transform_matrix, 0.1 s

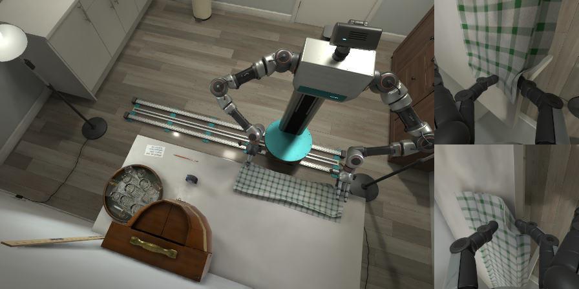R 540 -288 815, 61 0 -79, -79 0 -61, 27, tips 0 -23 145, 23 102 129, 0 22 146, -23 102 129. L 548 267 815, 61 0 -79, -79 0 -61, 27, tips 0 24 145, 23 -103 129, 0 -21 147, -23 -100 131. Base. Camera 1069 -283 2272, -37 -15 -92, -31 95 -3
right matrix: 0.000 -0.789 0.615 0.540 -1.000 -0.003 -0.003 -0.288 0.004 -0.615 -0.789 0.815; gripper: 0.027; thumb: 0.000 -0.023 0.145; index: 0.023 0.102 0.129; middle: 0.000 0.022 0.146; ring: -0.023 0.102 0.129
left matrix: -0.002 -0.789 0.614 0.548 -1.000 0.000 -0.003 0.267 0.002 -0.614 -0.789 0.815; gripper: 0.027; thumb: 0.000 0.024 0.145; index: 0.023 -0.103 0.129; middle: 0.000 -0.021 0.147; ring: -0.023 -0.100 0.131
base: 0.000 0.000 0.000

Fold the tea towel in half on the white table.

right matrix: 0.000 -0.789 0.615 0.539 -1.000 -0.003 -0.003 -0.288 0.004 -0.615 -0.789 0.814; gripper: 0.026; thumb: 0.000 -0.022 0.145; middle: 0.000 0.021 0.146
left matrix: -0.003 -0.789 0.614 0.547 -1.000 0.000 -0.004 0.267 0.003 -0.614 -0.789 0.814; gripper: 0.025; thumb: 0.000 0.022 0.145; middle: 0.000 -0.019 0.147; ring: -0.023 -0.102 0.129
